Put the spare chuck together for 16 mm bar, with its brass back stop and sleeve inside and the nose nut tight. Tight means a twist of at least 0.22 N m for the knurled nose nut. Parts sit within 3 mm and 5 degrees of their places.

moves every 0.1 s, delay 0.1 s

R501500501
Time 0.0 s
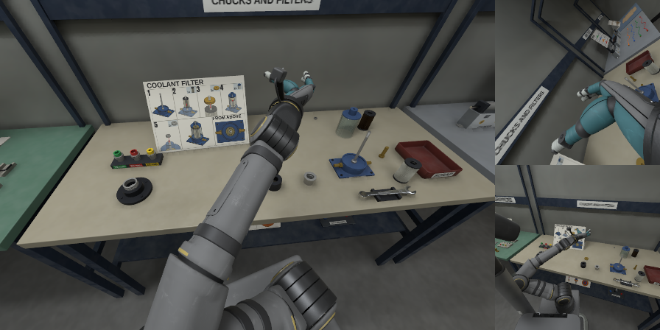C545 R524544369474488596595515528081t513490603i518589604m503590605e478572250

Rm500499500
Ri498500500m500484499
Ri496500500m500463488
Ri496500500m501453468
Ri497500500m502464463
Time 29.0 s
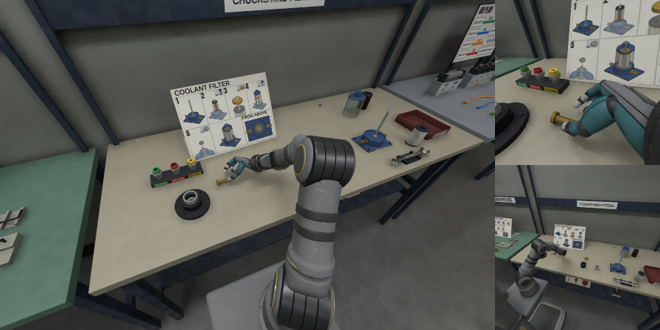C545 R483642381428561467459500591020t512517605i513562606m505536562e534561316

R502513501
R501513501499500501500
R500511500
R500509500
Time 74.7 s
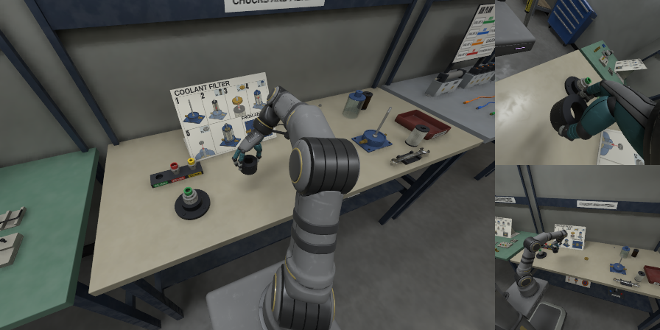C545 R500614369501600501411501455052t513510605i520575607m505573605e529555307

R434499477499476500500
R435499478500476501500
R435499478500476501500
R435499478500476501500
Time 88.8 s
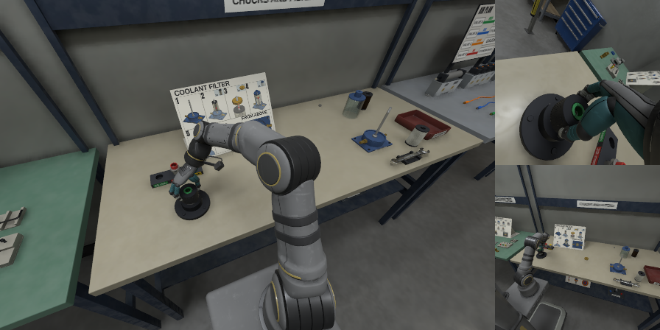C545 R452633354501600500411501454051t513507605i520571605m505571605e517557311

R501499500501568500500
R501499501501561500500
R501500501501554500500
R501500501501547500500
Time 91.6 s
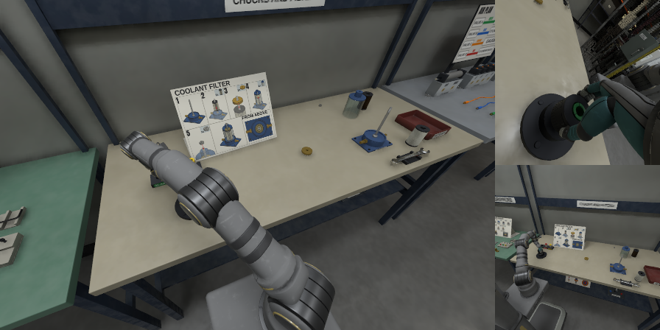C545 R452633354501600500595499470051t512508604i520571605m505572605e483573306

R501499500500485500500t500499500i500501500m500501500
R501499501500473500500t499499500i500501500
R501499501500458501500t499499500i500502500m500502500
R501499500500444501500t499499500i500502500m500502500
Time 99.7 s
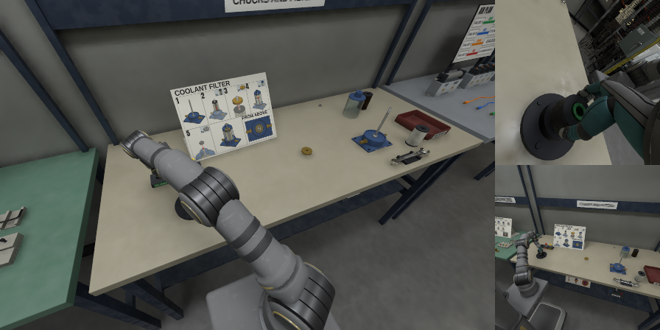C545 R452633354500600501593500464051t512508605i520571606m505571606e483574307

hold
R501499501500498500500t502517498i499491499m500492498
R501499501500495500500t500504500i500498500m500498500
R501499501500485500500t500499500i500501500m499500500
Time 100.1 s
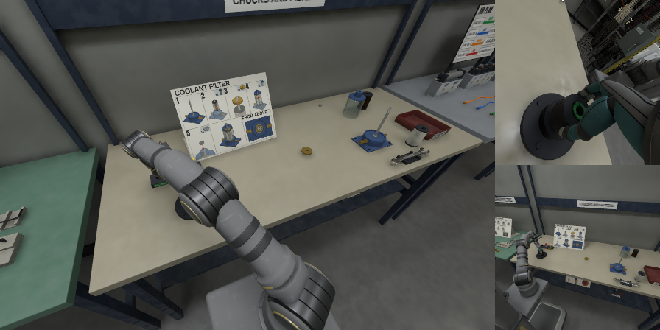C545 R452633354500600500593500464052t512508604i520572605m505572605e483574308

R501499501500473500500t500498500m500501500
R501499500500457500500t500498500i500502500m500502500
R501499500500444500500t500498500i500502500m501502500
R501499500500435500500t500494500i500505500m500505500
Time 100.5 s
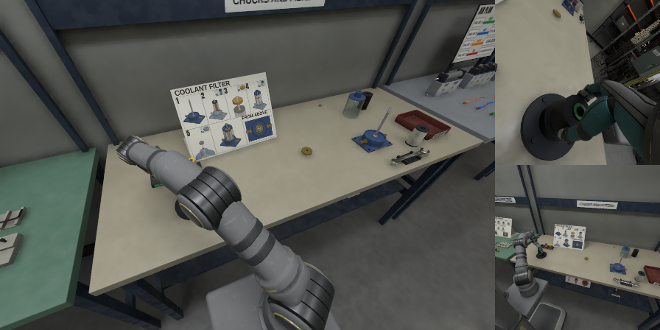C545 R452633354500600500600500496057t513505605i520574605m505574605e484570304

R501499500500431499500t500496500i500504500m500504500
R500499500500430499500i500502500m500502500
R500499500500429500500
R500499499500430500500
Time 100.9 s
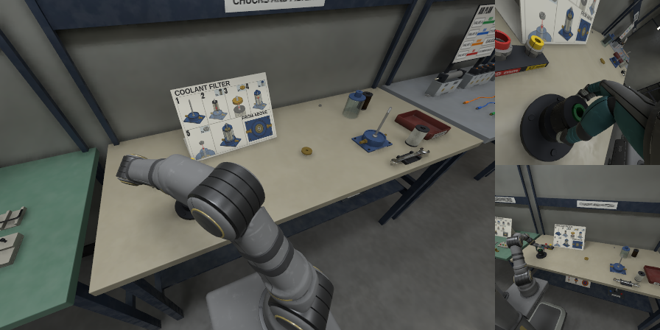C545 R452633354500600500575500566064t512501605i520578605m505578605e492558294

R501499499500430500500
R501500499500430500500
R501500500500432500500
R502499500500441501500
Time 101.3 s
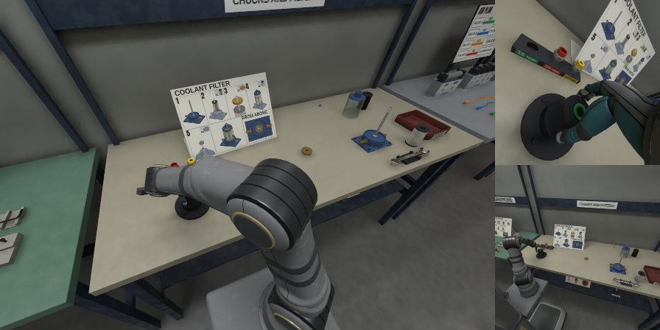C545 R452633354501600500505500600064t512501605i520578605m505578605e507550287

R501499501500451501500
R501499501500459501500
R500499502500462501500
R501499503500464501500
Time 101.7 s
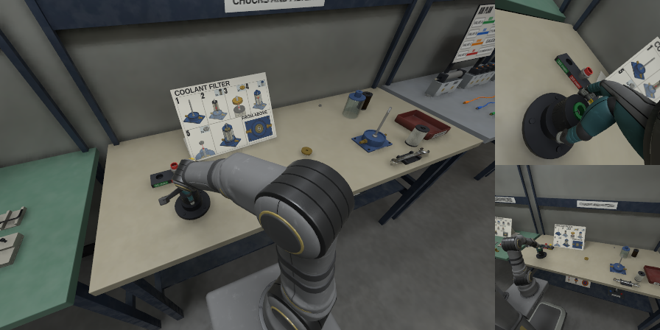C545 R452633353501600499451501587064t512501605i520578605m505577605e515547284

R501499503501464501500
R500499503501465501500e507502515
R500499501500461500500
R499498501500451501500
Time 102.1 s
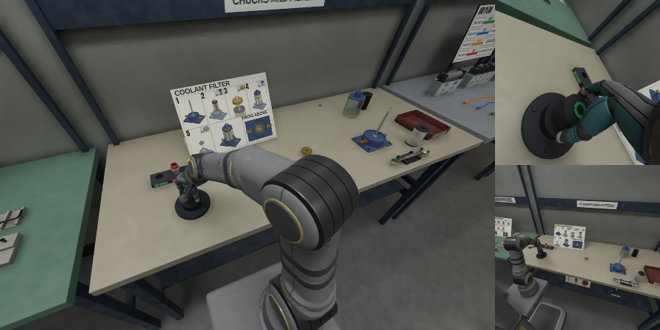C545 R452633354501600500421501561064t512501605i520578605m505577605e517548286

R499498501500440501500
R499498501500433502500
R500499501499430501500e502524556
R501499501499430501500
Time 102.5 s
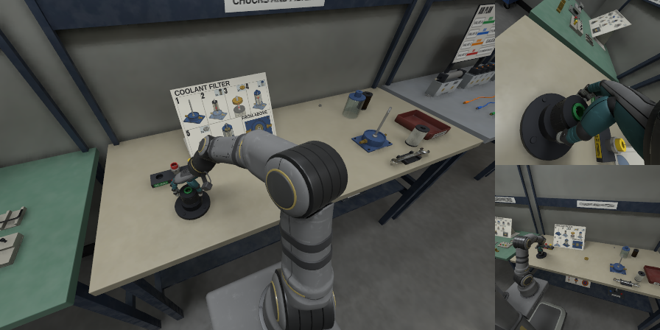C545 R452633354501600501400501501064t512501605i520578605m505577605e519550297

R501500501499430500500
R502500501499430500500
R502501501500430499500
R502501501500430499500
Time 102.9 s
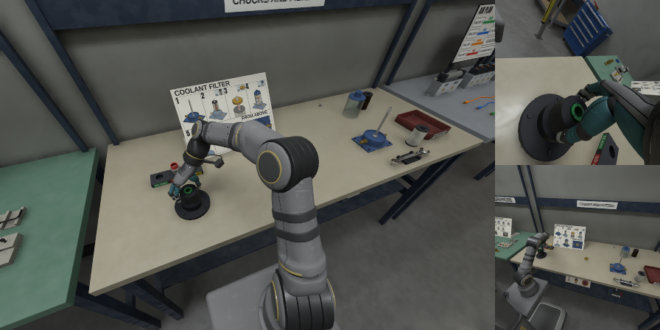C545 R452632354500600501429500430064t512501605i520578605m505577605e517561315

R501501501500430499500
R501501501500430499500t500501500
R501501500500436499500
R501501500500456498500
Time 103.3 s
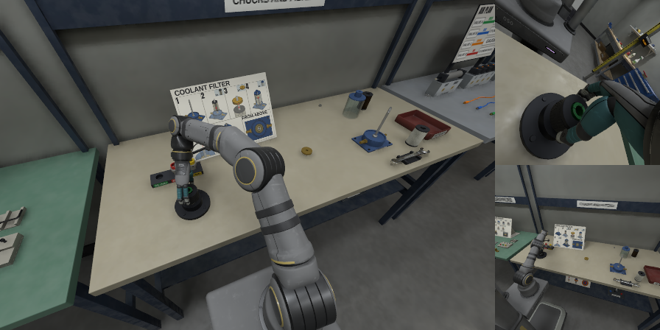C545 R452633354499600500500500400064t512501605i520578605m505577605e506575325

R500500499
hold
hold
hold
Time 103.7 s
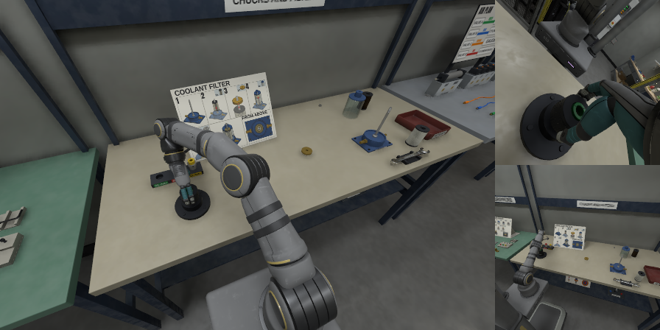C545 R452633354500600500528500404064t512501605i520578605m505577605e499580326

hold
Rt500501500i500499500m500499500
R501500500500502500500t500505500i500495500m500495500
Ri500495500
R501499501500503501500t500505500i500495500m500495500
